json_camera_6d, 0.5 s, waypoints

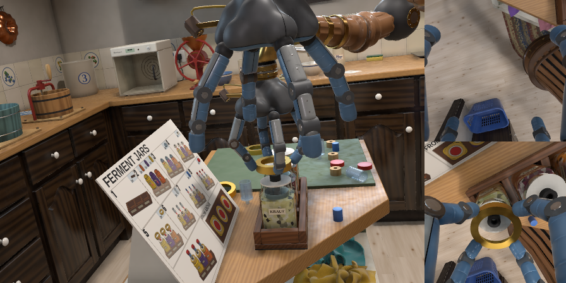R 132 40 942, 14 95 27, 98 -16 6, 72, tips 0 -45 178, 47 0 178, 0 46 179, -45 0 179. L 86 -23 590, 14 95 26, -24 -23 95, 195, tips 0 110 179, 110 0 179, 0 -110 179, -110 0 179. Base. Camera 491, -14 -95 -26
{"right": {"position": [0.132, 0.040, 0.942], "rotation": [-0.102, -0.259, 0.961, 0.985, -0.165, 0.060], "gripper": 0.072, "thumb": [0.000, -0.045, 0.178], "index": [0.047, 0.000, 0.178], "middle": [0.000, 0.046, 0.179], "ring": [-0.045, 0.000, 0.179]}, "left": {"position": [0.086, -0.023, 0.590], "rotation": [-0.962, 0.195, -0.192, -0.235, -0.227, 0.945], "gripper": 0.195, "thumb": [0.000, 0.110, 0.179], "index": [0.110, 0.000, 0.179], "middle": [0.000, -0.110, 0.179], "ring": [-0.110, 0.000, 0.179]}, "base": [0.000, 0.000, 0.000]}

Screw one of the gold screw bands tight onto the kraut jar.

{"right": {"position": [0.133, 0.043, 0.940], "rotation": [-0.120, -0.249, 0.961, 0.983, -0.162, 0.080], "gripper": 0.058, "thumb": [0.000, -0.034, 0.175], "index": [0.030, 0.000, 0.173], "middle": [0.000, 0.028, 0.173], "ring": [-0.027, 0.000, 0.172]}, "left": {"position": [0.086, -0.023, 0.591], "rotation": [-0.962, 0.195, -0.193, -0.235, -0.227, 0.945], "gripper": 0.195, "thumb": [0.000, 0.110, 0.179], "index": [0.110, 0.000, 0.179], "middle": [0.000, -0.110, 0.179], "ring": [-0.110, 0.000, 0.179]}, "base": [0.000, 0.000, 0.001]}
